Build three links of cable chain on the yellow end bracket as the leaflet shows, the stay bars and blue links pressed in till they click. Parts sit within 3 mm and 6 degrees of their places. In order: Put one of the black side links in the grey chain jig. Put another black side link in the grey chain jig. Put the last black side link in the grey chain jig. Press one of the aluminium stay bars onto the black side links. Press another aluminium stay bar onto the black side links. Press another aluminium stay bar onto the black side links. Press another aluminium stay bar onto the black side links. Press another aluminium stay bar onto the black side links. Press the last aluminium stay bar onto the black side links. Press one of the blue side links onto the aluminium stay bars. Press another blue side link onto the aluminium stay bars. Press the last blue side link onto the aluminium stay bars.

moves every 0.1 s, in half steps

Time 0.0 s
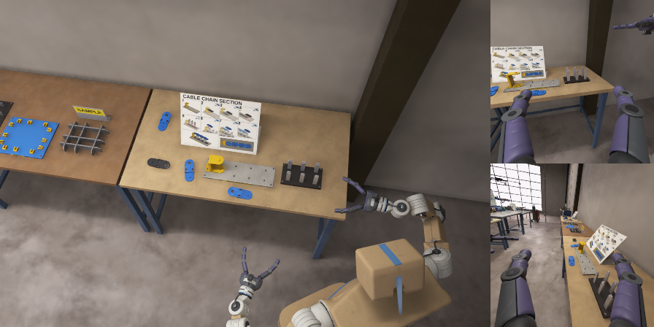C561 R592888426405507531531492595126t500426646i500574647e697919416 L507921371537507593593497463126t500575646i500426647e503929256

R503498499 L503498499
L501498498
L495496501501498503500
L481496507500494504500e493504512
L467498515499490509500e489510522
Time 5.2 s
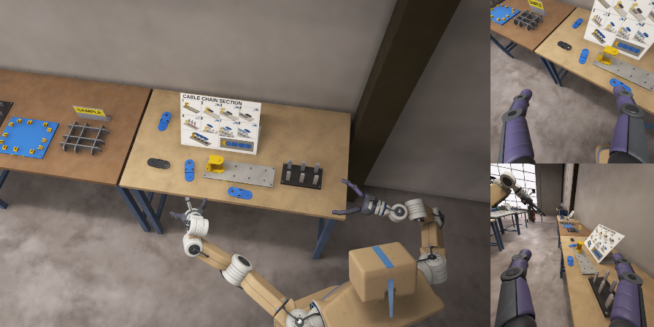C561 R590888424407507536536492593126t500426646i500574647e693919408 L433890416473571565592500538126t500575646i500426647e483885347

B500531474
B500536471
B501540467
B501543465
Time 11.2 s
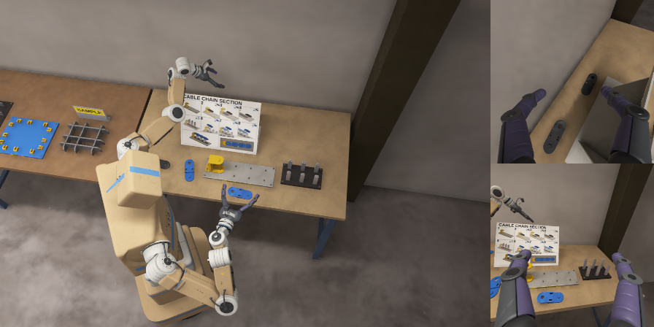C561 R486888430535507593593492465126t500426646i500574647e472919326 L457907602565570528540499408088t500554646i500449647e403899540

L448578543498498499500t500496501i500514500
L447580533t500500499i500502500
L442580523t500499500
L437578511502500501500
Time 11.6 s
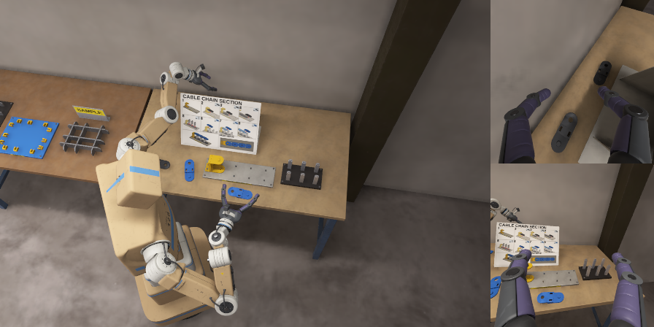C561 R486888430535507593593492465126t500426646i500574647e472919326 L446925611566571527540498408076t500549646i500457647e392909543

L434576500503502502500t500498500e484552488
L433576490e501554475
L433578483e509550470
L437574481e504544474
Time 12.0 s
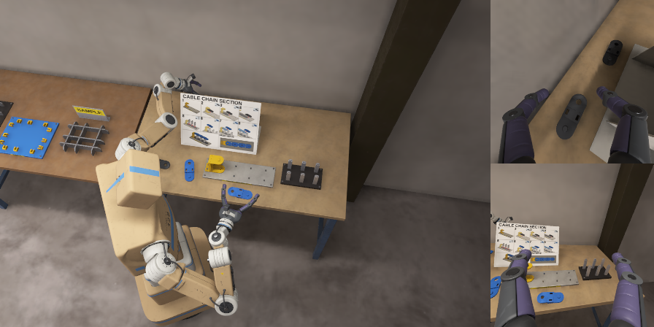C561 R486888430535507593593492465126t500426646i500574647e472919326 L432943612566570528539499408077t500547646i500454647e391920539

L443570482501502503500e496540479
L459562487e490536482
L473554491e481536486
L489540495
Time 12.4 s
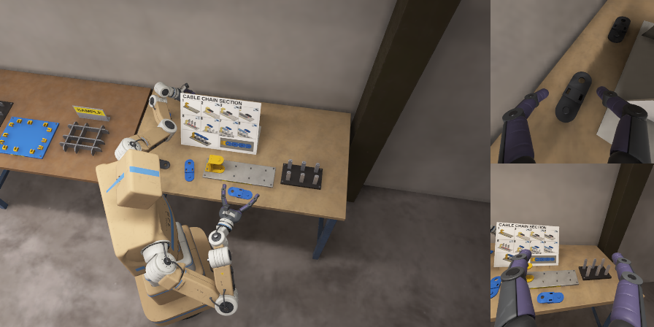C561 R486888430536507593593492465126t500426646i500574647e472919326 L421960609566570527538500408077t500547646i500454647e389927535

L499528497
L502514497
L502504497
hold
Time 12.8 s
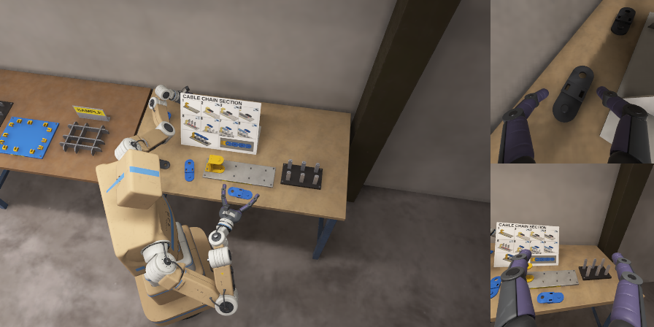C561 R486888430535507593593492465126t500426646i500574647e472919326 L421964610565571527539500408077t500547646i500454647e386930534

hold
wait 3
L501494498
hold
hold
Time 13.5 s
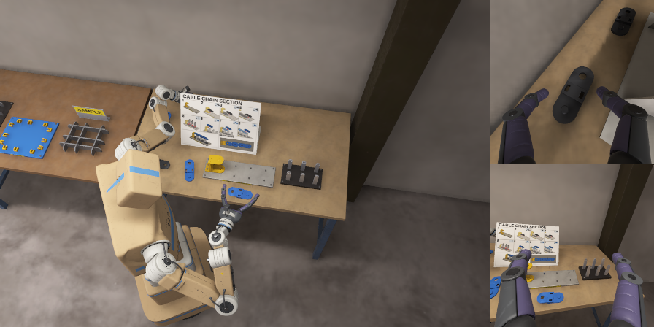C561 R486888430536507593593492465126t500426646i500574647e472919326 L422964610565571527539500408077t500547646i500454647e386930534

hold
L506512494
L515528495500498500500
L514528497
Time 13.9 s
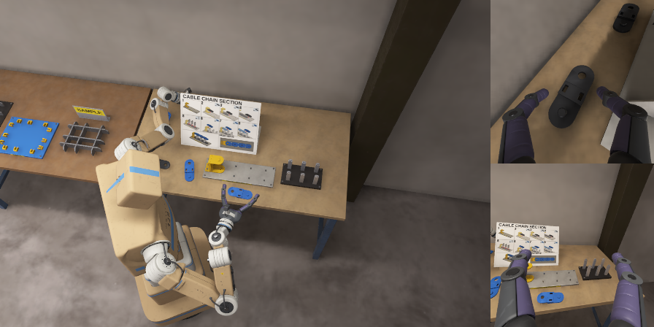C561 R486888430536507593593492465126t500426646i500574647e472919326 L424969609565571527539500408077t500547646i500454647e385933533

L508522498
L505518499
L503516499
L501508498
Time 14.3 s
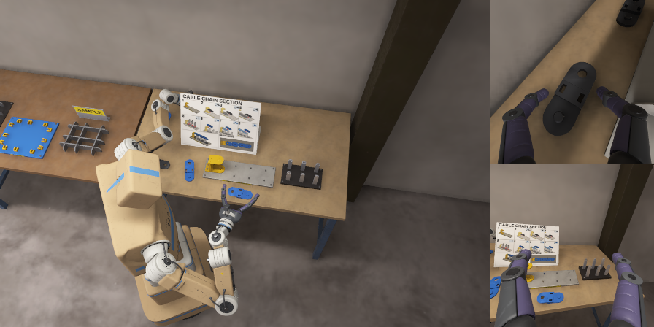C561 R486888430536507593593492465126t500426646i500574647e472919326 L425973610565571528539500408077t500547646i500454647e383935532

hold
Li500499500
hold
Lt500496500i500505500
L499496497
L499494497t500496500
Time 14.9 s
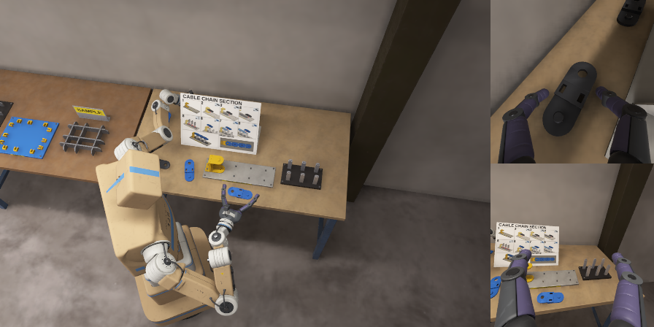C561 R486888430536507593593492465126t500426646i500574647e472919326 L425973610565571528539500408073t500545646i500455647e383935532

Lt500495500i500505500
Lt500495500i500505500
L497496498t500495500i500505500
L497498498t500495500i500505500
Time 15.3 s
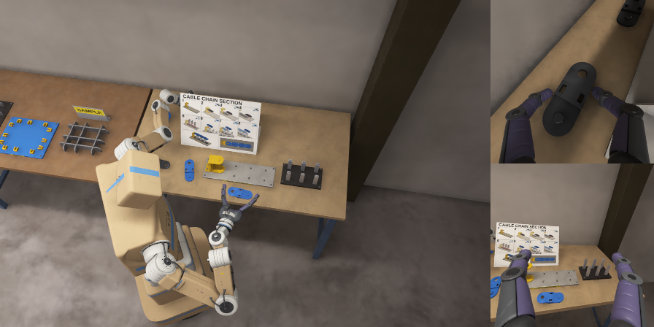C561 R486888430536507593593492465126t500426646i500574647e472919326 L425973610565571528539500408062t500539646i500461647e383935532

Lt500495500i500505500
Lt500495500i500505500
Lt500495500i500505500
Lt500493499i500511499
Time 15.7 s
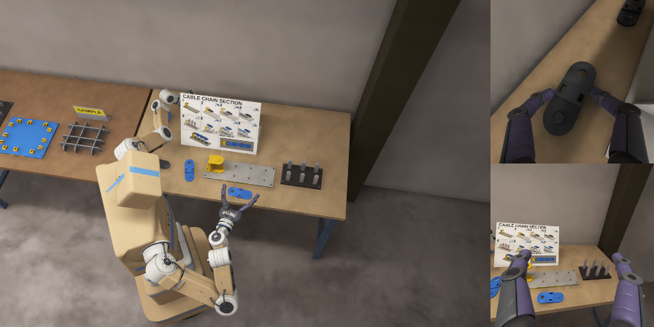C561 R486888430536507593593492465126t500426646i500574647e472919326 L425973610565571528539500408056t500536646i500463647e383935532

Lt500479494i500531491
Lt500468488i500547480
Lt500466486i500547477
L499496497t500463485i500547476
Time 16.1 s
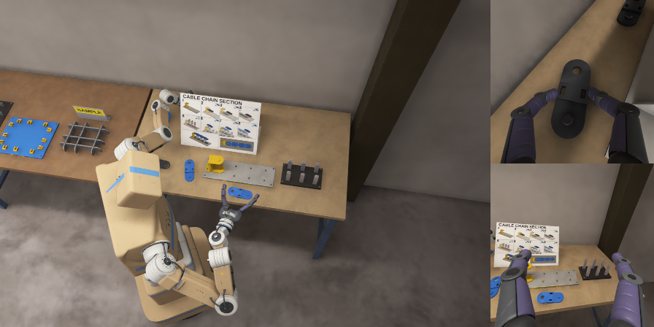C561 R486888430536507593593492465126t500426646i500574647e472919326 L425973610565571528539500408045t500531645i500470645e383935532

hold
hold
L498482499499500502500
L496468502499500506500
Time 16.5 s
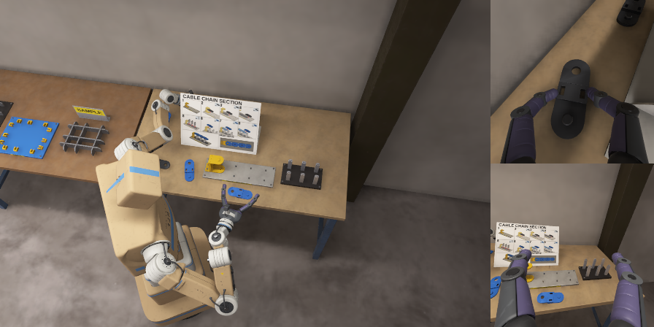C561 R486888430536507593593492465126t500426646i500574647e472919326 L425972610565571527539499408044t500531645i500470645e383935532

L494460510494500513500
L491462515493500519500
L487472518493500515500
L485480517498500508500
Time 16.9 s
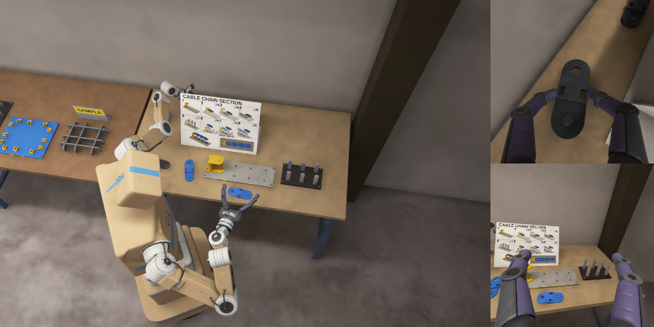C561 R486888430536507593593492465126t500426646i500574647e472919326 L423966613556579524539500408044t500531645i500470645e382929538

L489488510
hold
L499494497500498500500
hold
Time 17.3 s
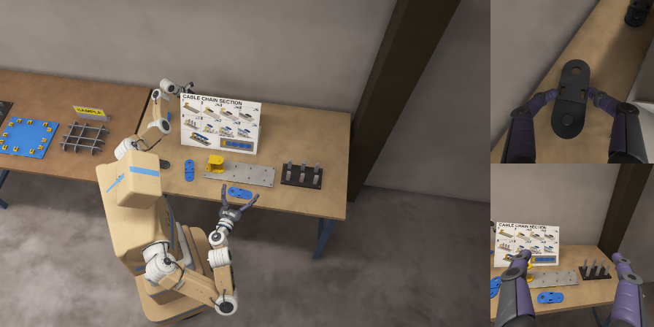C561 R486888430536507593593492465126t500426646i500574647e472919326 L422965615555580524540500408044t500531645i500470645e381927539

L498496496500500500500
L498496496
Le479492511
Le461484521
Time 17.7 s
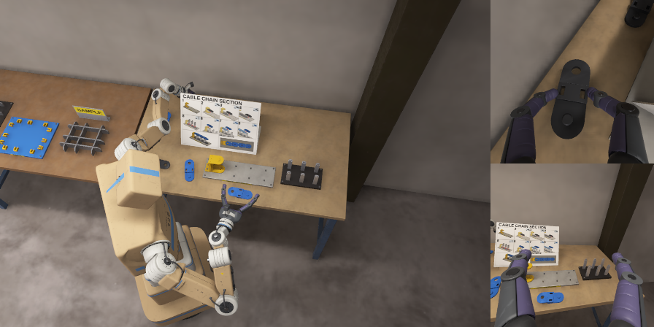C561 R486888430536507593593492465126t500426646i500574647e472919326 L422965615555580524540500408044t500531645i500470645e380927540

Le454478526
L499496497e455476524
Le458472523
Le460470523
